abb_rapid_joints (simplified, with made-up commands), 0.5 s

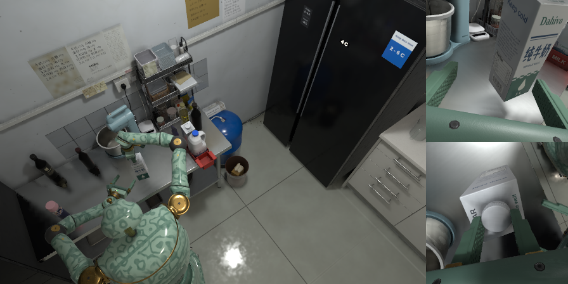R joints 117 46 -100 92 -115 114 126, 517 -264 294, 1 -1 -100, -88 48 -1, 35. L joints 96 10 -120 99 -16 -38 -51, 501 -157 186, 48 -84 -26, -87 -49 -4, 96. Torso joints 325. Base. Camera -463 -28 1771, 41 -36 -84, -70 -71 -3
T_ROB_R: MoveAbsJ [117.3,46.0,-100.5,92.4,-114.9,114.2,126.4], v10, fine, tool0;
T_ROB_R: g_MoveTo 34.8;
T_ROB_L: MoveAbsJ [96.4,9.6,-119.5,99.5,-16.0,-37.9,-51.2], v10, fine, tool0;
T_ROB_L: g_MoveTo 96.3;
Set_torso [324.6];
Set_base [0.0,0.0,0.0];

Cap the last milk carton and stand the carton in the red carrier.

T_ROB_R: MoveAbsJ [117.7,45.9,-100.5,92.4,-114.9,114.7,126.3], v150, fine, tool0;
T_ROB_R: g_MoveTo 0.0;
T_ROB_L: MoveAbsJ [96.4,9.7,-119.5,99.6,-16.0,-38.0,-51.2], v150, fine, tool0;
Set_base [-8.6,-18.8,-3.7];
